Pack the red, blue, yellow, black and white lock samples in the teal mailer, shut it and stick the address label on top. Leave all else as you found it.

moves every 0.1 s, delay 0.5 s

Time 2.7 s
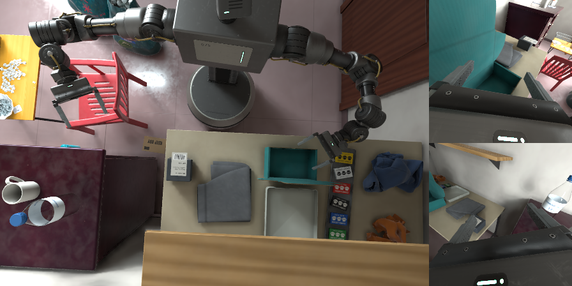C586 R392698285541523412420462453110e352730383 L598755255419533453452508588110e661746350

hold
B500500502
B499500508
B498500516
B498500525
L501500501 B497500533
R501500499 B496500541
R501500499 L501500501 B495500548
B495500555
L501500501 B495500561
R501500500 B494500566
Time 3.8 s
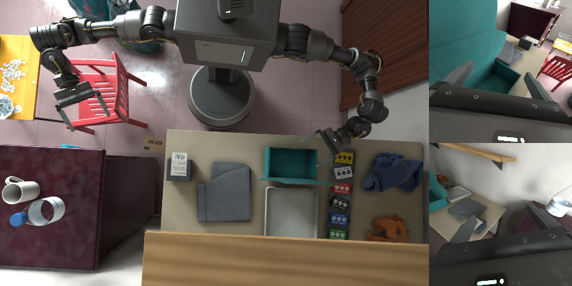C586 R396698281544523413422462450110e352730378 L603755259420533449449508586110e663746356

R501500499 B493499571
B493499576
B493499581
L501500501 B492499584
B492499585
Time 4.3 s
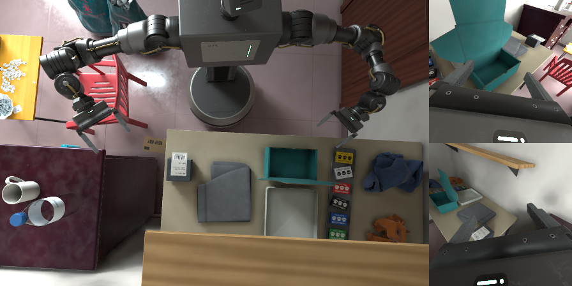C586 R417698264559523423432462437110e356730352 L625755280431533436435508575110e666746386

B492499587
B492499587
R500500500 B492499588
B492499587
B492499585
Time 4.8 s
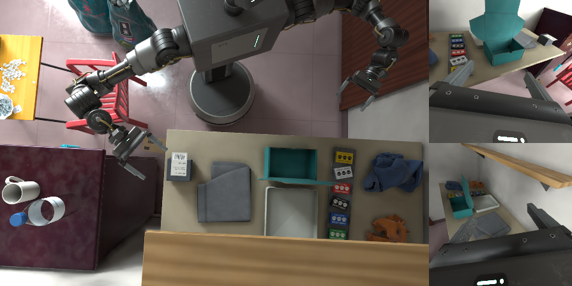C586 R455698246578523442452462421110e372729314 L650755319451533420417508554110e660746432

B492499582
B493499579
B493499575
B494499569
B494499565
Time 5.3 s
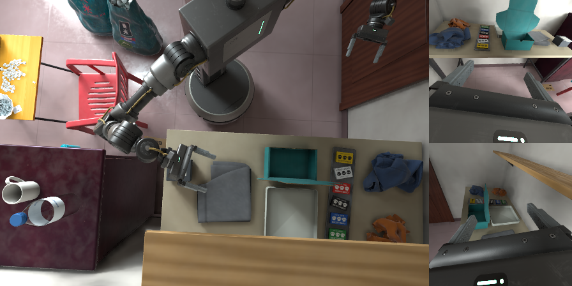C586 R502698240592523469479462410110e402729278 L664755370478533408404508526110e639746480

R499500500 B495499559
L500500499 B495499552
R499500500 B496499544
B497499537
R499500499 L500499499 B498500531
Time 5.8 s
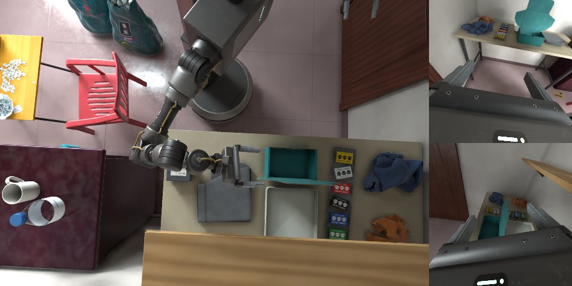C586 R543698246597523496505462408110e436729256 L663755416505533406400508498110e608746516

B498500523
R499500499 L500500498 B499500515
L500500498
B507500501
B518500500
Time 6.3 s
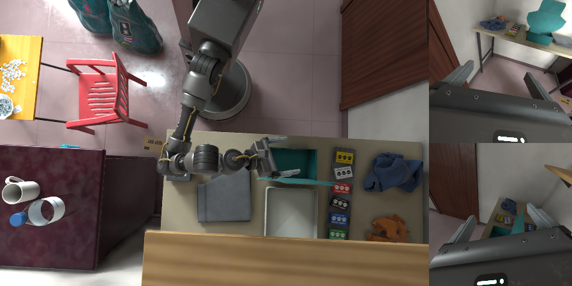C586 R566698256597523512520462410110e461729247 L656755443520533408402508481110e583746533

B533500501
B545500503
R505502498 B555500503
B561500503
B566500502
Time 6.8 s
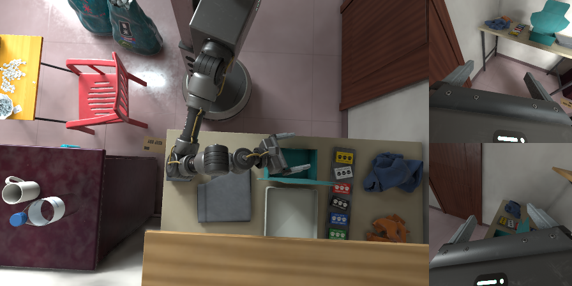C586 R573698260596523517525462411110e468730245 L653755452526533409403508476110e578746536

B567500501
B564500501
B558500501
B549500501
B539500501
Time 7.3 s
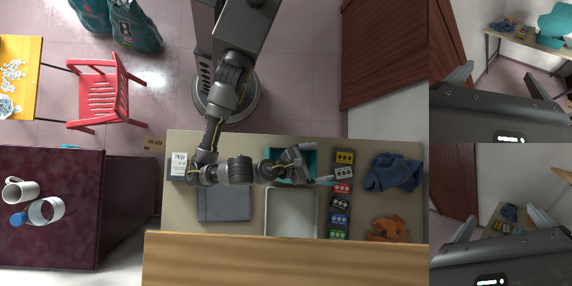C586 R592698251596523517525462411110e489730236 L672755443525533409403508476110e599746527

B526500501
B513500500
B503500497
B499500489
B500500480
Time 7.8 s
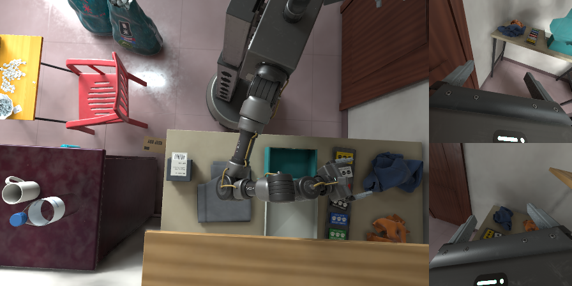C586 R625699238596523518526462411110e518730224 L705756430525534409403508476110e628746515

B500500471
R501502498 B500500464
L501500498 B500500457
B500500451
R498499500 B500500445
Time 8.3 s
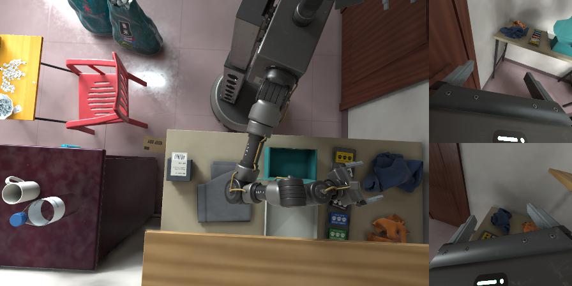C586 R630698235596523517525462411110e524730221 L711755427525533409403508476110e635746512

B500500438
B500500432
L500500499 B500500428
B500500423
B500500420
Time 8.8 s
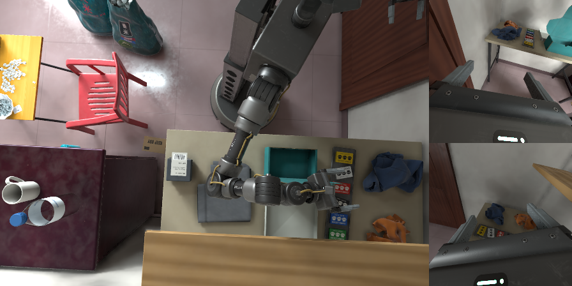C586 R610698227597523504513462409110e504730227 L716755406513533407401508489110e653746501

R499500500 B499500416
B499500414
L499500500 B500500413
B500500413
B500500413
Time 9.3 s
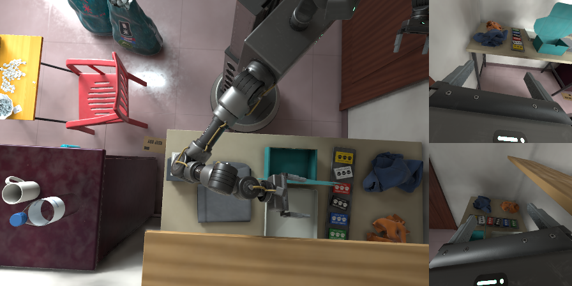C586 R572698220595523481490462408110e469730246 L719755367490533406401508514110e680746475

B500500413
B500500414
B499500417
B499500421
B500500424
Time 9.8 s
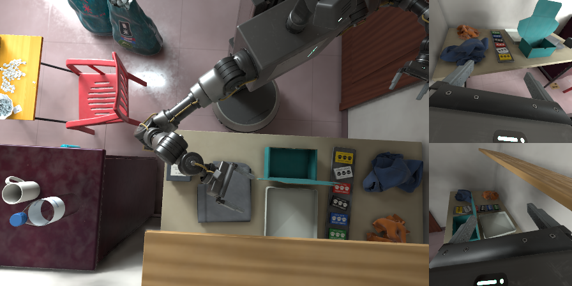C586 R523698224585523452463462415110e434730280 L708755320462533414410508543110e705746434

B500500429
B500500434
B500500441
L501499501 B500500447
R501500500 B500500454
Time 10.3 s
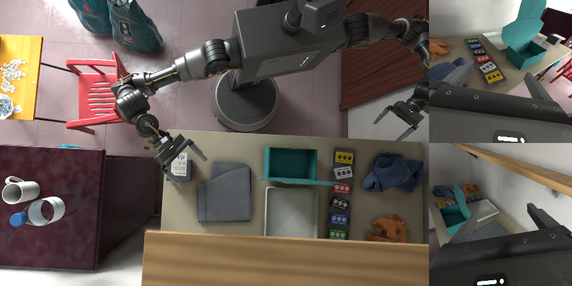C586 R479698242567523429439462430110e411730323 L684755279438533429427508568110e715746389

R501500499 B500500461
B500500469
L501500500 B500500477
R501499500 B500500485
R502499499 L502500501 B500500492
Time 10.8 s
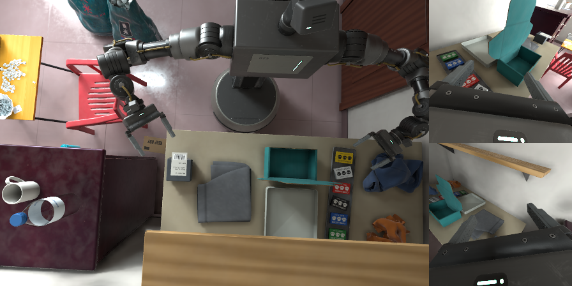C586 R451698265549523416425462446110e403730359 L659755253423533445445508583110e714746353

hold
hold
R500500500
hold
hold
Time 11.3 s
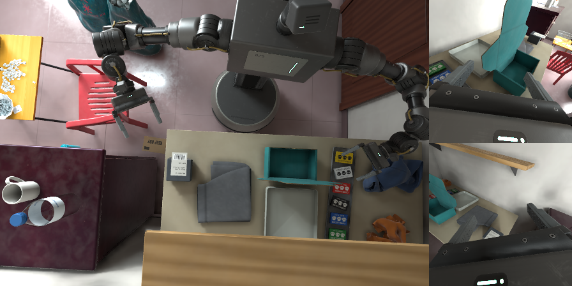C586 R440698277540523411420462454110e401730376 L645755243418533454454508588110e710746337

hold
L513503499500500500482
L527506499
L541509498
L546510498
L543510497
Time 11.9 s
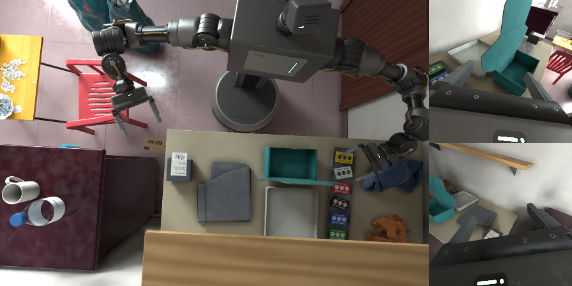C586 R440698277539523411419462455110e401730376 L645755243418533454454508588110e710746337

L534508498
L519504499
L507501500
L501500500
hold
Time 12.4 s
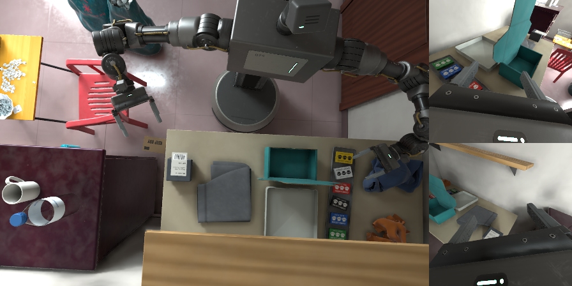C586 R440698277539523411420462455110e401730376 L661759243418533454454508588092e712743338

hold
hold
L498500499
L495502497501500499500
L492504495501500498500
L489506494502500497500
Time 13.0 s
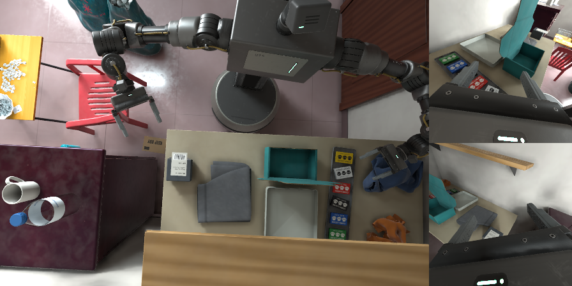C586 R440698277539523411419462455110e401730376 L668760242418533454454508588092e713739338

L487507492502500496500
L484509491503500495500
L482510490503500494500e499495487
L481511490503500494500
L481511490503499493500
L481513491504498492500
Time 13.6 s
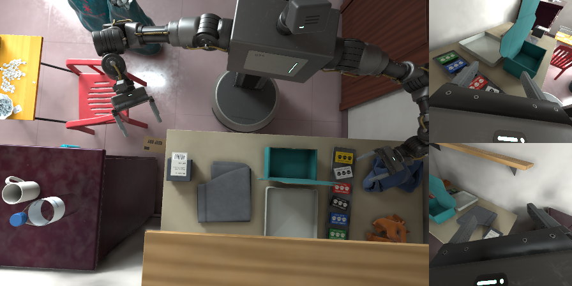C586 R440698277539523411419462455110e401730376 L664762240419537455454508589092e713738337

L481512491504497492500e500487487
L483513492503496492500e501484488
L485513494503495492500e501483489
L488513496503494492500e501482490
L492512497503492492500e501480492
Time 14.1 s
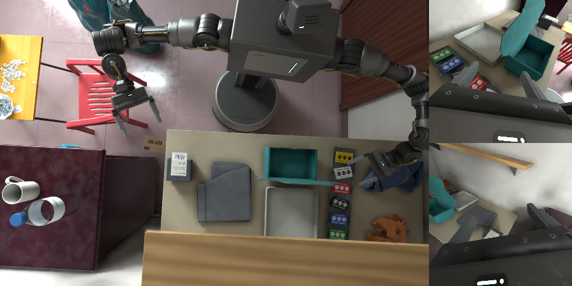C586 R440698277539523411419462455110e401730376 L656767235423547457455508589092e713735330

L496512499502491492500e502479496
L500511502502490493500e503478500
L504510504502489494500e503479501
L508509506502487495500e503480504
L510509508502486496500
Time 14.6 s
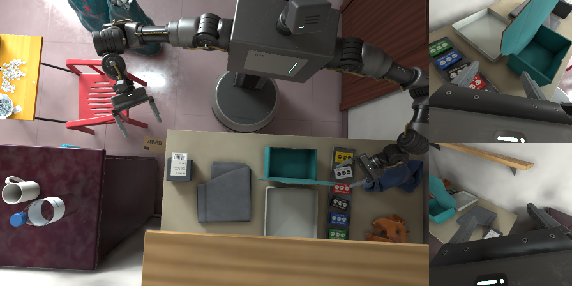C586 R440698277539523411419462455110e401730376 L648774232434560454449509586092e713728324

L513510511502485498500
Re501500500 L515508512501484499500e503483512
L517507514501484500500e503484513
Re500500499 L519505515501482501500e504488516
L520507519501482501500e504488518
